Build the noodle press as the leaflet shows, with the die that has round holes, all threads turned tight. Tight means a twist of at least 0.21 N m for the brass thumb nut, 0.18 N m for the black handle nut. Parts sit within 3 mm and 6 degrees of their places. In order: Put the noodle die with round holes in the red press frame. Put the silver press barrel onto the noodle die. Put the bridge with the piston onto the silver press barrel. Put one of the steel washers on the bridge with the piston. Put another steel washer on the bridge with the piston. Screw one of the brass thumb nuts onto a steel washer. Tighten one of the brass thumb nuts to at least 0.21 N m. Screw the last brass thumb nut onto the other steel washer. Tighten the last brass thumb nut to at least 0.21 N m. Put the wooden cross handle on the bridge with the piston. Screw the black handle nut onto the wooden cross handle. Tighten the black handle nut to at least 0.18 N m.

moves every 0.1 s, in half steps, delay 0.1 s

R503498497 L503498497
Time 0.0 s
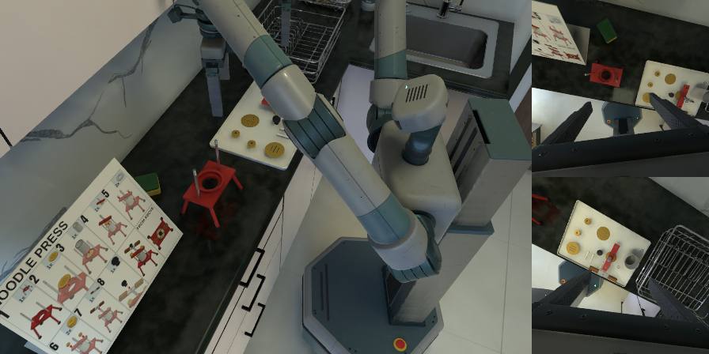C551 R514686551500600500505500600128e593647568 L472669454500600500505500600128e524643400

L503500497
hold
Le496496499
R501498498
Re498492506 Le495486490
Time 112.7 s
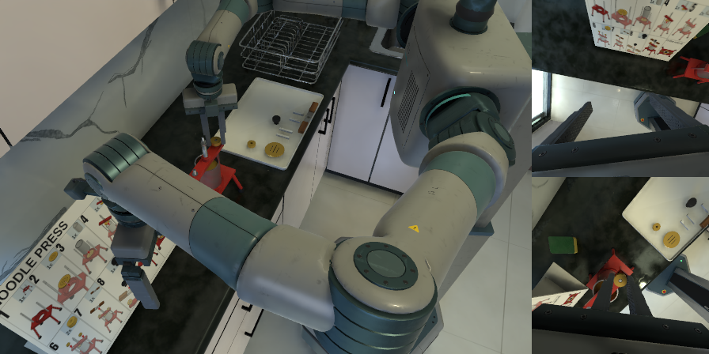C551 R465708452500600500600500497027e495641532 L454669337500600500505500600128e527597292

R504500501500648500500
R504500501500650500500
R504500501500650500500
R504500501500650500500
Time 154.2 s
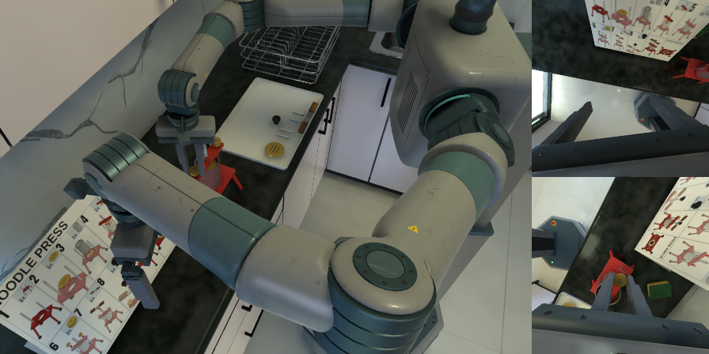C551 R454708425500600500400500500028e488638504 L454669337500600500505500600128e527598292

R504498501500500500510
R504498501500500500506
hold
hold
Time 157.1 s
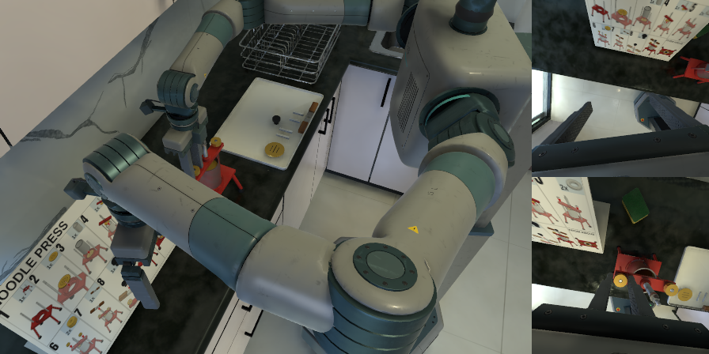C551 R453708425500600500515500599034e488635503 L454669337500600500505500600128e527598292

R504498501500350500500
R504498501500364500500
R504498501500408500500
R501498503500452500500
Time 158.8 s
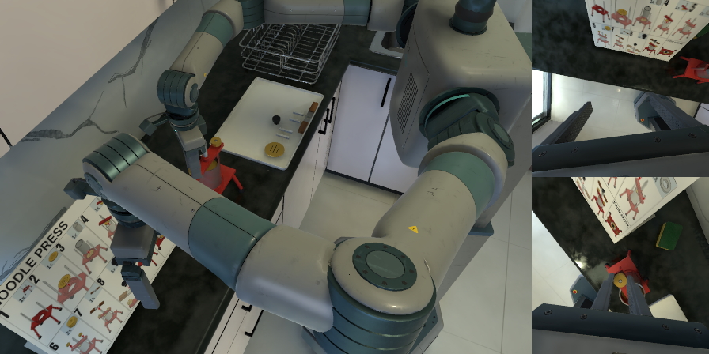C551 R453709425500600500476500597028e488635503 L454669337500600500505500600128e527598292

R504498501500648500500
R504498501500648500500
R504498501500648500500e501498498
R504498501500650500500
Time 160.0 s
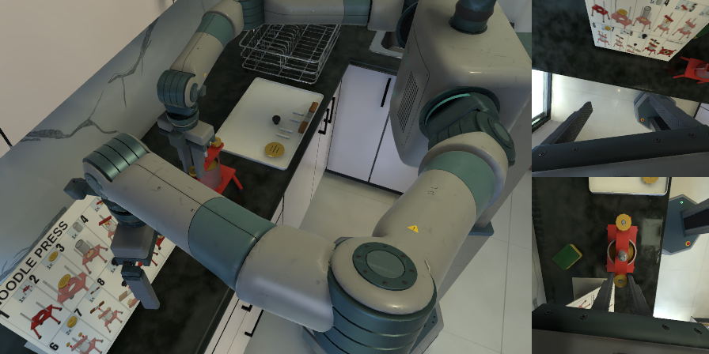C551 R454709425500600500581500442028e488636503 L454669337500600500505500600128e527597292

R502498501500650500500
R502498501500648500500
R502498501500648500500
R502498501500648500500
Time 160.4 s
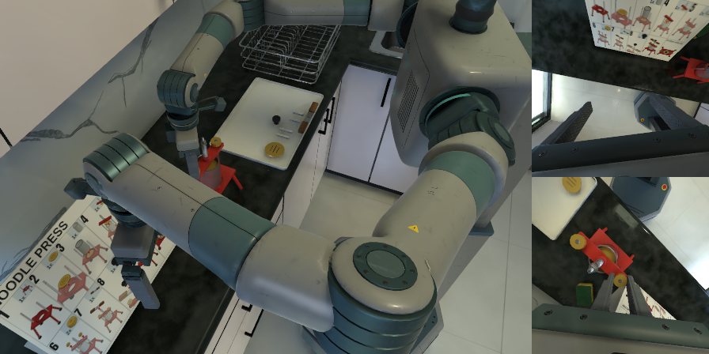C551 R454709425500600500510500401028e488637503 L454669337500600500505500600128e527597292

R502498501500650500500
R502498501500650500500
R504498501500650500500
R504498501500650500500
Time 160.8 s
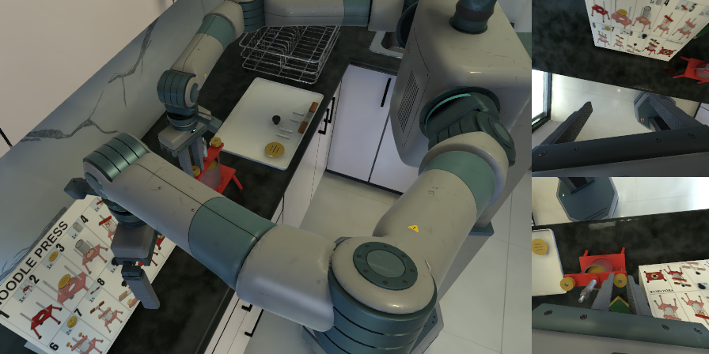C551 R454709425500600500432500426028e488638503 L454669337500600500505500600128e527597292

R504498501500648500500
R504498501500616500500
hold
R504498501500528500500
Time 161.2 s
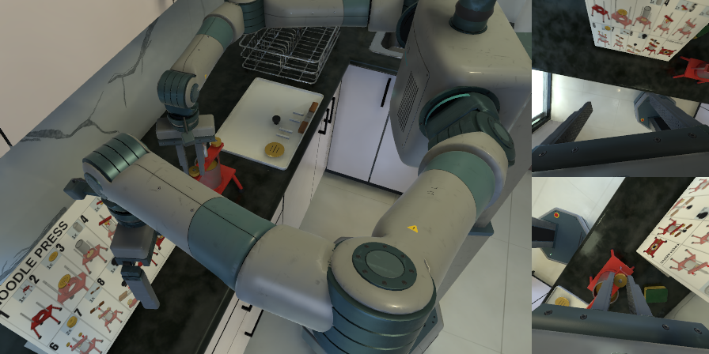C551 R454709425500600500400500494028e488639504 L454669337500600500505500600128e527597292

hold
hold
hold
R504498501500500500510
R504498501500500500506
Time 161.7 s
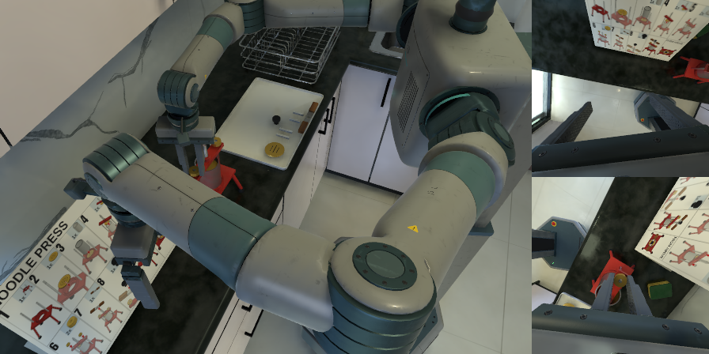C551 R454709425500600500400500501028e488639503 L454669337500600500505500600128e527597292

hold
hold
R500498504500486500500
R501498503500444500500
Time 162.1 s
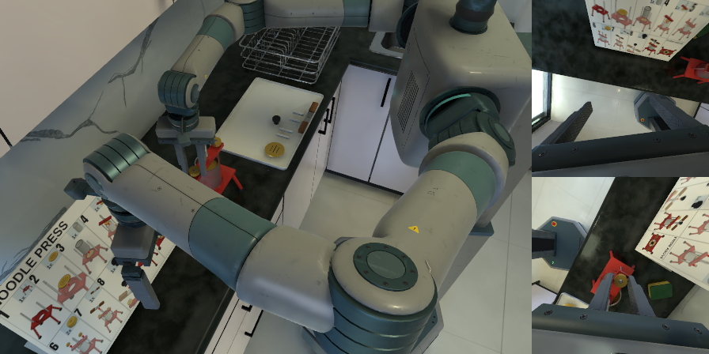C551 R454709425500600500400500501034e488639503 L454669337500600500505500600128e527597292

R501498503500400500500
R504498501499368502500
R504498501499356502500
R503498503500352500500
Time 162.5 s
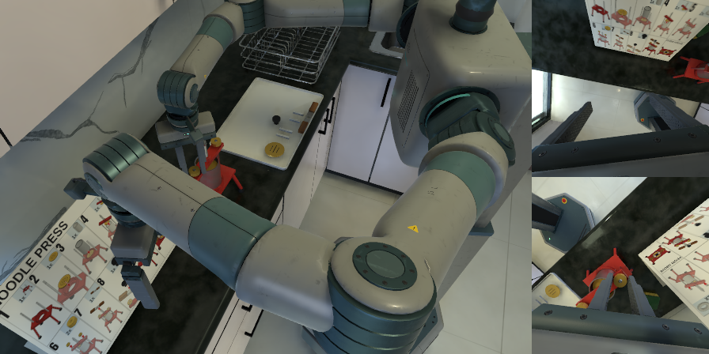C551 R454709425500600500409500458034e488639503 L454669337500600500505500600128e527597292

R503498503500350500500
R503498503500350500500
R504498501500350500500
R502498501500352500500
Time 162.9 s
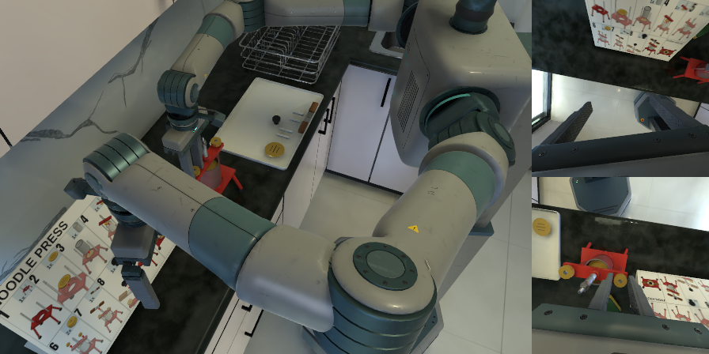C551 R454709425500600500481500402034e488637504 L454669337500600500505500600128e527597292

R502498501500352500500
R501498503500352500500
R503496503500350500500
R503496503500350500500
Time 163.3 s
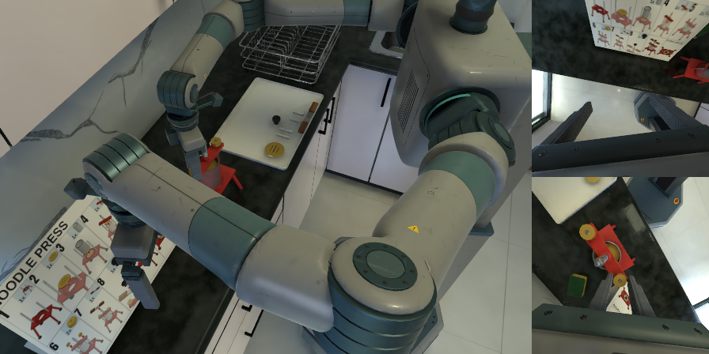C551 R454709425500600500561500421034e488637503 L454669337500600500505500600128e527597292

R503498503498352499500
R503498503498352499500
R501498503500352500500
R502498501500352500500
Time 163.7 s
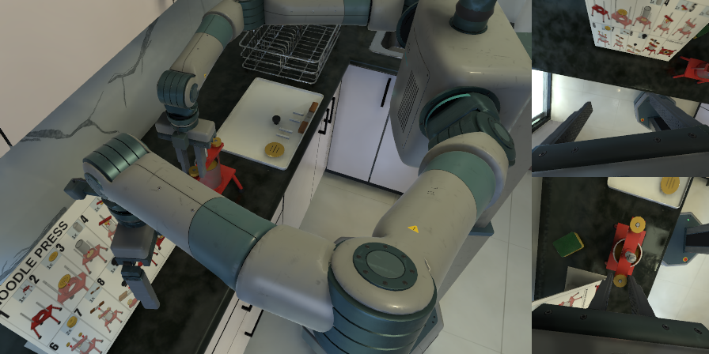C551 R454709425501600500600499493034e488636504 L454669337500600500505500600128e527597292

R502498501500352500500
R504498501500350500500
R504498501500350500500
R503498503500350500500
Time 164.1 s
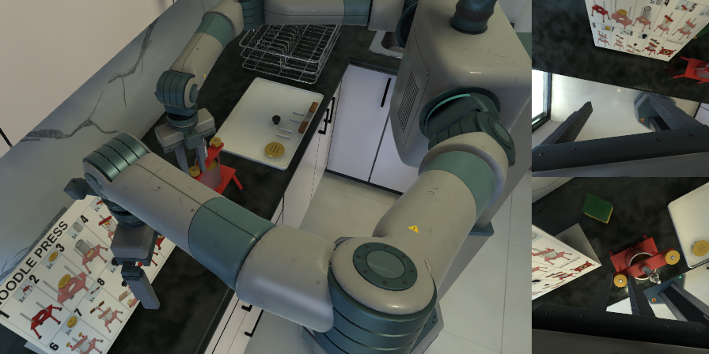C551 R454709425500600500578499562034e488636503 L454669337500600500505500600128e527597292

R503498503500352500500
R504498501500352500500
R504498501500352500500
R502498501500352500500
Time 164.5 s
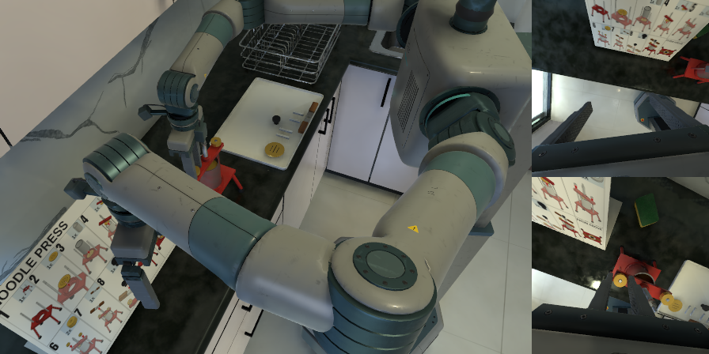C551 R454709425500600500495500600034e488635503 L454669337500600500505500600128e527597292

R502498501500364500500
R501498503500406500500
hold
R503498503
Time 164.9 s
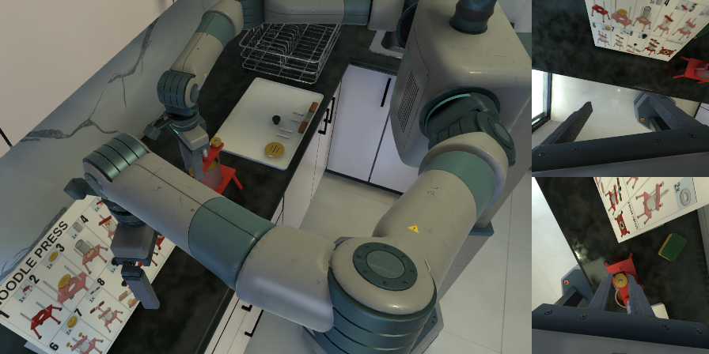C551 R454709425500600500432500573034e488635503 L454669337500600500505500600128e527597292

hold
hold
R504498501500500500466
hold
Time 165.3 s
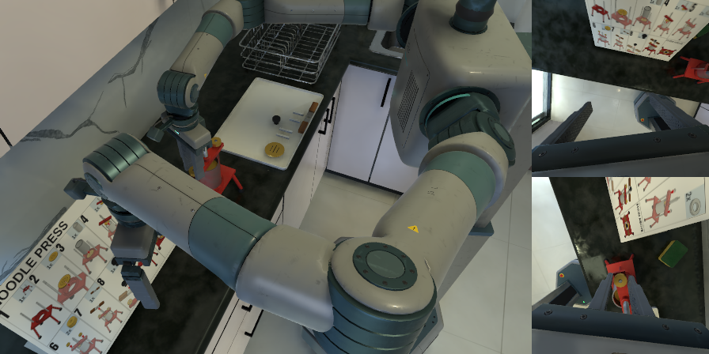C551 R454709425500600500430500571034e488635503 L454669337500600500505500600128e527597292

hold
hold
R504498501500514500500
R504498501500556500500
R504498501500602500500
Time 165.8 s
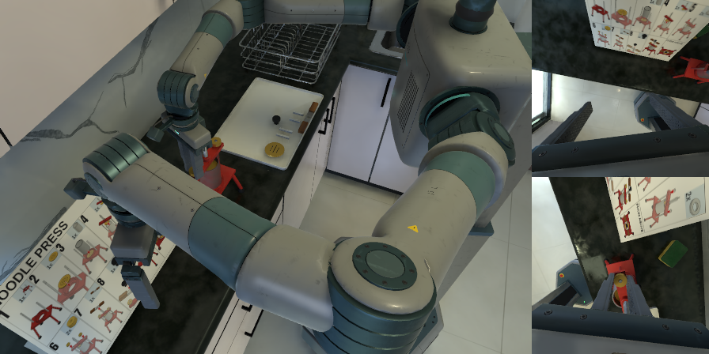C551 R454709425500600500432500573028e488635503 L454669337500600500505500600128e527597292

R504498501500634500500
R504498501500644500500
R504498501500648500500
R504498501500648500500
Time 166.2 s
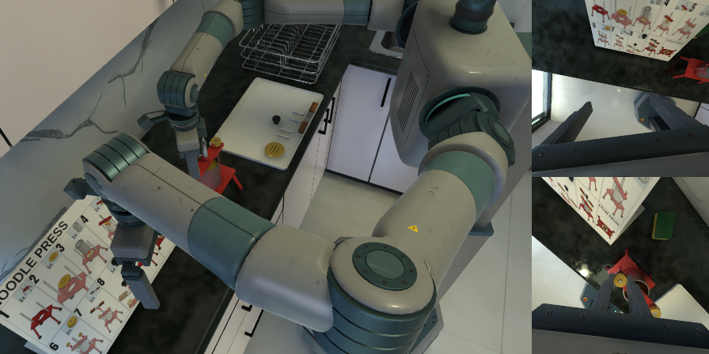C551 R454709425500600500487500599028e488636503 L454669337500600500505500600128e527597292

R504498501500648500500e501498498
R504498501500648500500
R504498501500650500500
R504498501500650500500
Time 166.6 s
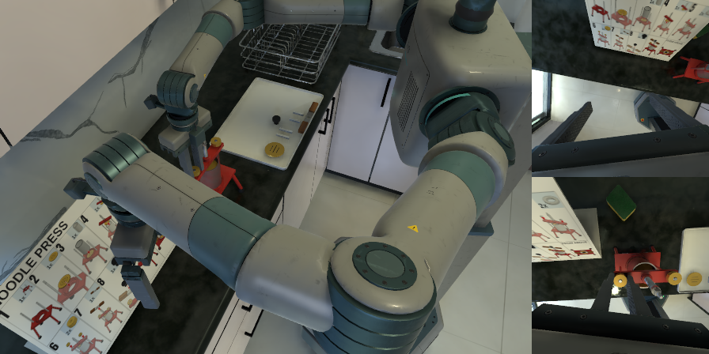C551 R454709425500600500565500576028e488635503 L454669337500600500505500600128e527597292

R504498501500650500500
R504498501500648500500
R504498501500648500500
R504498501500648500500
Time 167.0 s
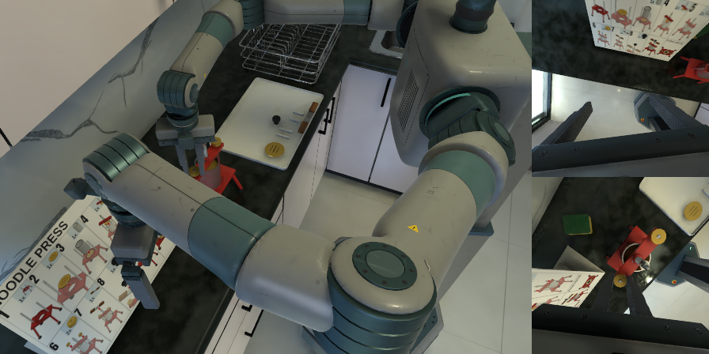C551 R454709425500600500600500491028e488636503 L454669337500600500505500600128e527597292

R504498501500650500500
R504498501500650500500
R504498501500650500500
R504498501500650500500
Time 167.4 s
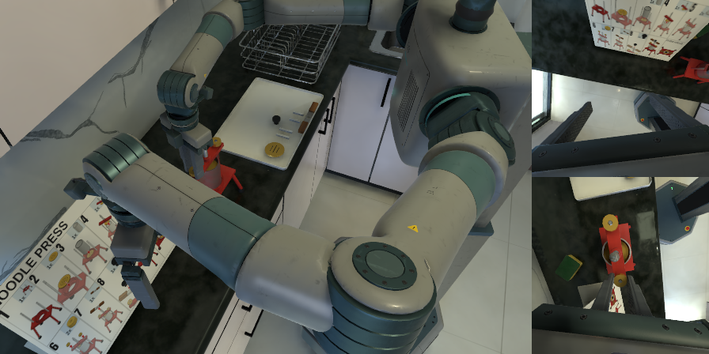C551 R454709425500600500559500419028e488637504 L454669337500600500505500600128e527597292

R504498501500632500500
R504498501500590500500
hold
hold
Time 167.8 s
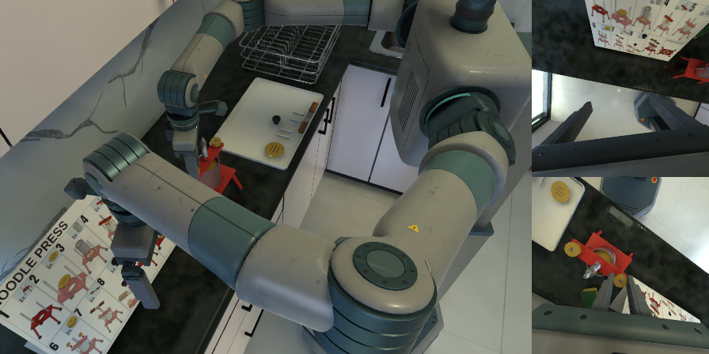C551 R454709425500600500496500400027e488637503 L454669337500600500505500600128e527597292

hold
hold
R502498501500540500500
R502498501500572500500
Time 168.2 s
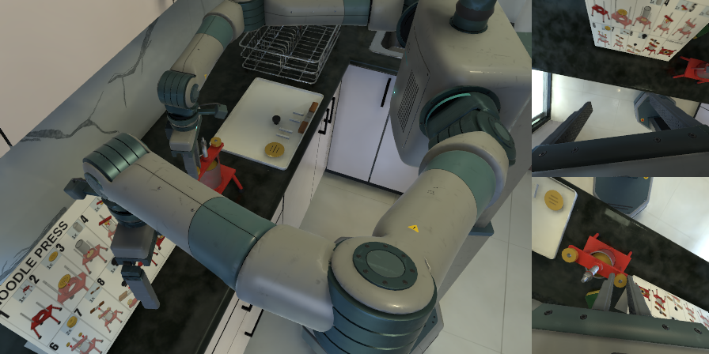C551 R454709425500600500493500400026e488637503 L454669337500600500505500600128e527597292

R502498501500574500500
hold
hold
hold
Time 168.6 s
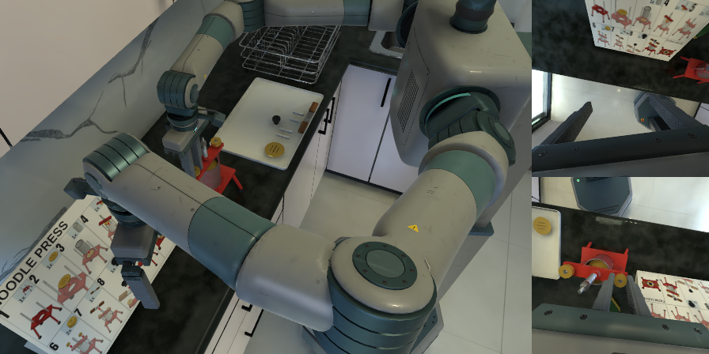C551 R454709425500600500461500408026e488638503 L454669337500600500505500600128e527597292

hold
R502498501497504501516
hold
hold
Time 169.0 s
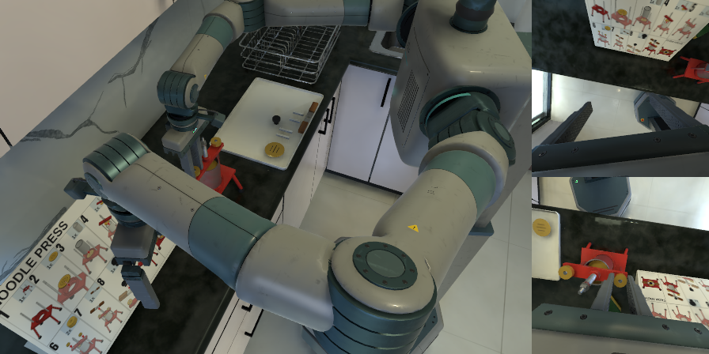C551 R454709425500600500460500408041e488638503 L454669337500600500505500600128e527597292

R503498503500502500500
hold
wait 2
R503478503
R503458503
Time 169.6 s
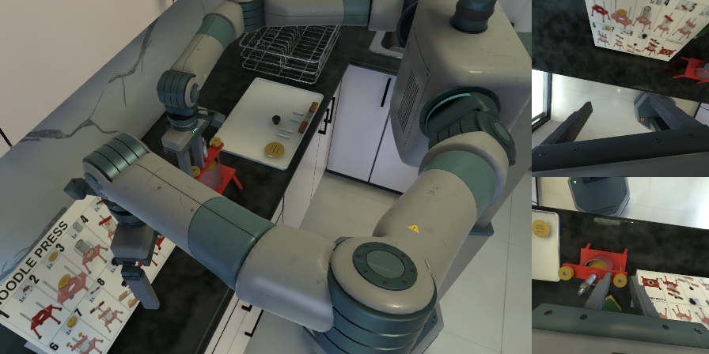C551 R454709425500600500459500409042e488638504 L454669337500600500505500600128e527597292

R503434503
R506426502
R522428500500498500500
R540438501500494500500
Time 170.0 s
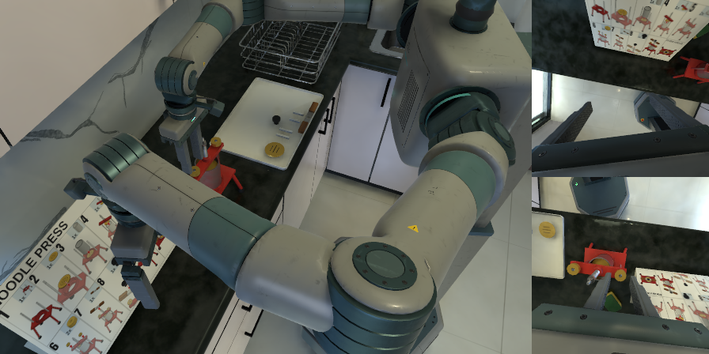C551 R454699425500600500459500409042e488633504 L454669337500600500505500600128e527597292

R561454503500488500500
R575470506500482500500
R583484513500474500500
R584494522500468500500
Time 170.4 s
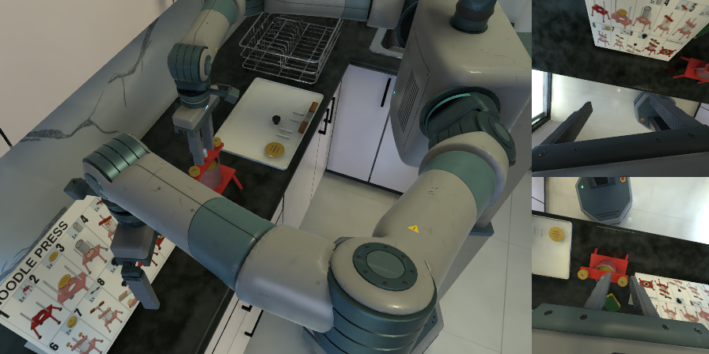C551 R465692426499600500468499405042e488628508 L454669337500600500505500600128e527597292

R575506538501462498500
R560518554501458498500
R536526568501458498500
R511532575501460498500
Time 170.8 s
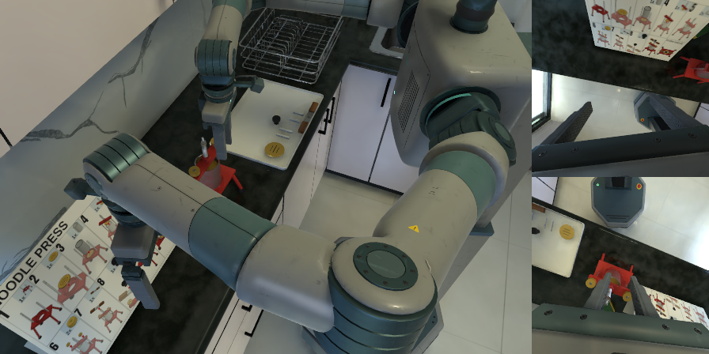C551 R475694433499600500490500401042e490630517 L454669337500600500505500600128e527597292

R487532577501464498500
R471532574501468498500
R459532570501472498500
R455532564500478500500
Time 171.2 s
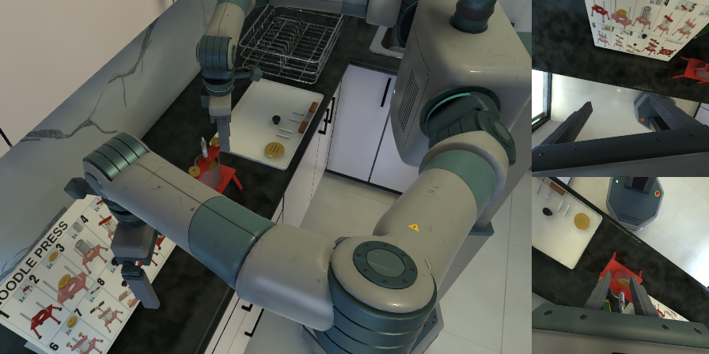C551 R471700445500600500509500400042e493633527 L454669337500600500505500600128e527597292

R463534550500484500500e512516530
R473534535500490500500e507514516
R486536518
R494536509
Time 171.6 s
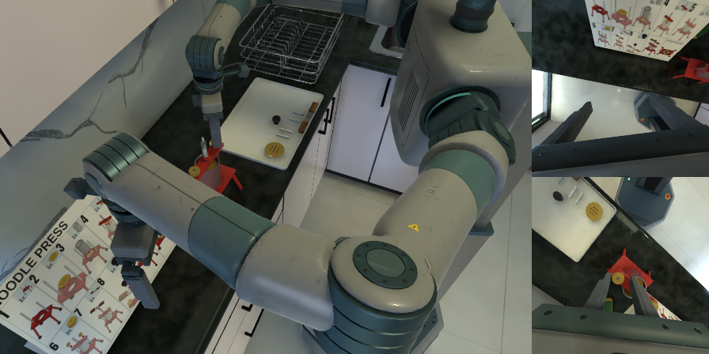C551 R466705451501600500516500401042e494635531 L454669337500600500505500600128e527597292

R500528504
hold
hold
hold
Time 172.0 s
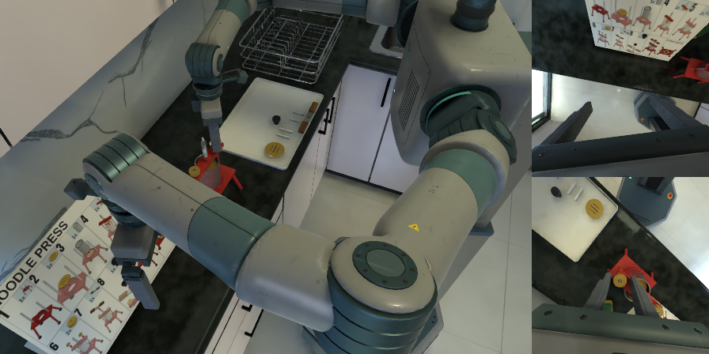C551 R465709452501600500517500401042e494638531 L454669337500600500505500600128e527597292

hold
R503498503499500502460
R501498503499500502460
R502498501499500502472
hold
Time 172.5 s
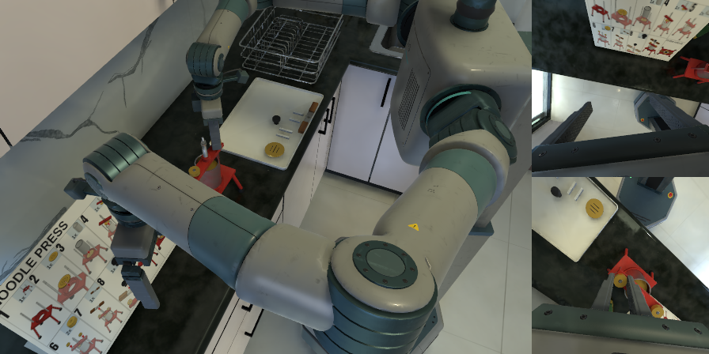C551 R465709452500600500517500401027e494638532 L454669337500600500505500600128e527597292

R502498501500520500500
R502498501500558500500
R502498501500594500500
R502498501500614500500
R502498501500600500500
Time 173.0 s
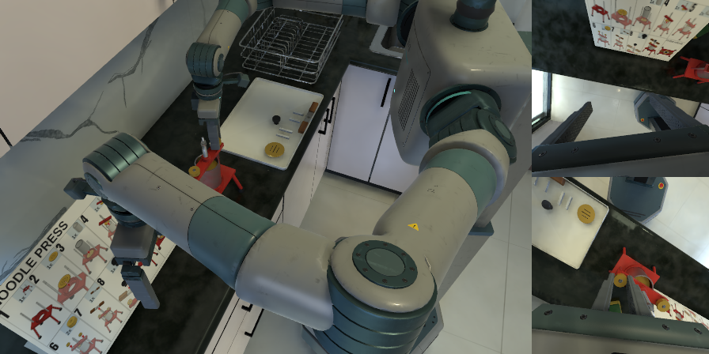C551 R465709452500600500492500400026e494638532 L454669337500600500505500600128e527597292

R502498501500566500500
hold
hold
hold
